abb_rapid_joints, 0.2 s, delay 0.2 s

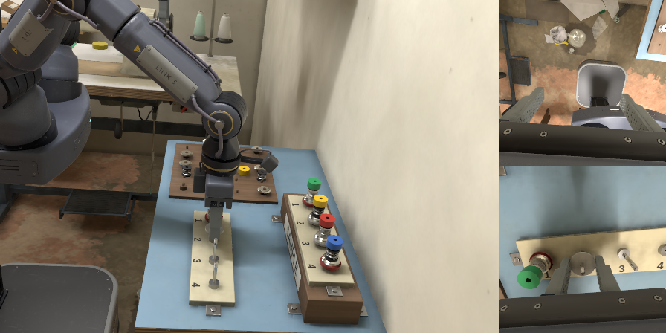R joints 27 38 1 80 -23 55 -13, 494 -448 896, 0 0 -100, -2 -100 0, 35. L joints -21 1 -4 105 -19 80 21, 356 206 1124, 0 0 -100, 0 -100 0, 110. Torso joints 531. Base. Camera 430 -1270 1451, 13 88 -46, 99 -9 11
T_ROB_R: MoveAbsJ [27.5,38.2,1.3,79.7,-23.2,55.3,-12.9], vmax, fine, tool0;
T_ROB_R: g_MoveTo 34.8;
T_ROB_L: MoveAbsJ [-20.7,1.2,-4.4,105.0,-19.5,80.3,20.7], vmax, fine, tool0;
T_ROB_L: g_MoveTo 110.0;
Set_torso [530.6];
Set_base [0.0,0.0,0.0];

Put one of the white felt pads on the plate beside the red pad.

T_ROB_R: MoveAbsJ [27.7,39.3,1.1,79.9,-23.4,53.9,-12.7], vmax, fine, tool0;
T_ROB_R: g_MoveTo 28.7;
